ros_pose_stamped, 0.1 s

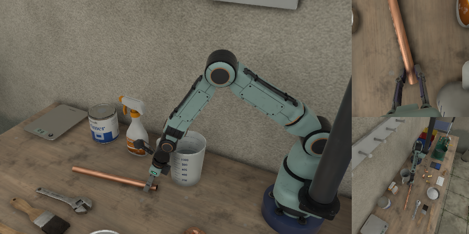R 420 110 902, 34 6 -94, 18 -98 0, 21. Camera 42 656 1605, 38 -74 -56, -89 -46 0
pose: {position: {x: 0.4200, y: 0.1103, z: 0.9020}, orientation: {x: -0.981, y: -0.091, z: -0.173, w: 0.015}}
gripper: {position: 0.0210}

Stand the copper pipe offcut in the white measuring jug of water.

pose: {position: {x: 0.4205, y: 0.1105, z: 0.9090}, orientation: {x: -0.981, y: -0.091, z: -0.173, w: 0.015}}
gripper: {position: 0.0175}
